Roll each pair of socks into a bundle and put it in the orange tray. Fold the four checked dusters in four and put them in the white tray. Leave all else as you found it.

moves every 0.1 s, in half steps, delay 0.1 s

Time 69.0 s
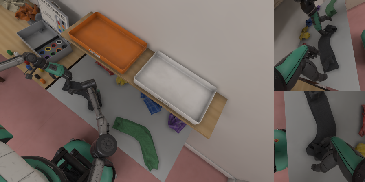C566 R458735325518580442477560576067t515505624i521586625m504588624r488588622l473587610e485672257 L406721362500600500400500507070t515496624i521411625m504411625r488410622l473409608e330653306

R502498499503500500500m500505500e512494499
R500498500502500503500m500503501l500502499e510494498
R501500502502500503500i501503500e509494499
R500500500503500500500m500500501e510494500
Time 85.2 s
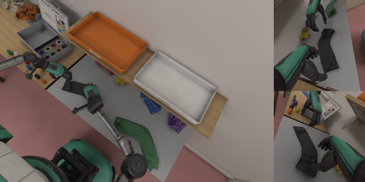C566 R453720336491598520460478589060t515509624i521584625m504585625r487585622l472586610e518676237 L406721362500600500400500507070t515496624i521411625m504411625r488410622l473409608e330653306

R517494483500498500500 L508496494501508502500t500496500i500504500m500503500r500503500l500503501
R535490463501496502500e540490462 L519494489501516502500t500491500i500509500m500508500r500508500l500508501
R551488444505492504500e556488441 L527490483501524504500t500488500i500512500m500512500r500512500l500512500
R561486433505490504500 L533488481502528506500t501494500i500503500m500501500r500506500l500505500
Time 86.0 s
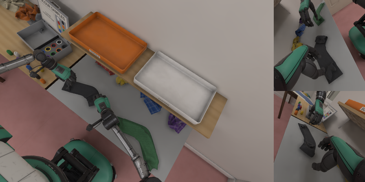C566 R471715315487596525453472584060t515509624i521584625m504585625r487585622l472586610e535673216 L416718357495600502407494537039t515478623i521425625m504422625r488423622l473421609e336657311

R557488438504492502500 L540496474503532505500t500504501
R550492446502494503500 L547500470505532507500i500498500
R539496455501496502500e514478444 L554508465505534507500t500502500
R532498465501496502500 L560514460506534505500
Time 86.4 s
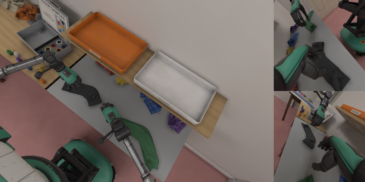C566 R482713302484595526450469581060t515509624i521584625m504585625r487585622l472586610e541668198 L425717351492599507419489557043t515482625i521424625m504423625r488423622l473421609e343660316

R528500471 L562516459506534505500
R527500469 L561516458506534505500
R527500469501498502500 L562516456506534505500e557512521
R527500469 L562516456508534504500
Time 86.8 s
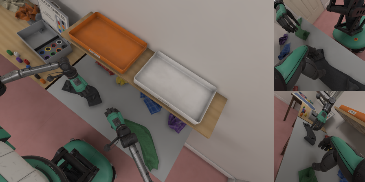C566 R488713295483595527449468580060t515509624i521584625m504585625r487585622l472586610e542665188 L438721342490599514437483576044t515483625i521424625m504423625r488423622l473421609e354665320

R527500469501498502500 L563514458508534504500
R527498472 L561518458506534505500
R523500474500498500500 L552528463506530505500
R518500480 L541540471505524504500
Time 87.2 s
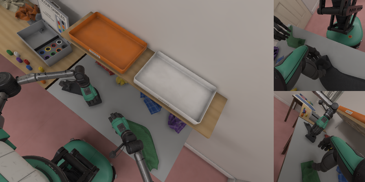C566 R494713289481594528448467579060t515509624i521584625m504585625r487585622l472586610e542663180 L452725333490597522459476588044t515483625i521424625m504423625r488423622l473421609e368668324

R509500489 L522548482503514500500
R504500495 L508548494
L502530499500500500500
R500500500501500502500
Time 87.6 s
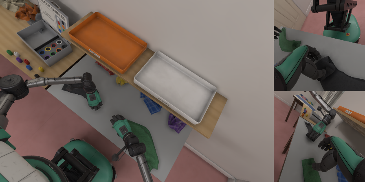C566 R496713287482594528447467578060t515509624i521584625m504585625r487585622l472586610e542663176 L456734330491597525467474591044t515483625i521424625m504423625r488423622l473421609e376672323

hold
hold
hold
hold
L498502501
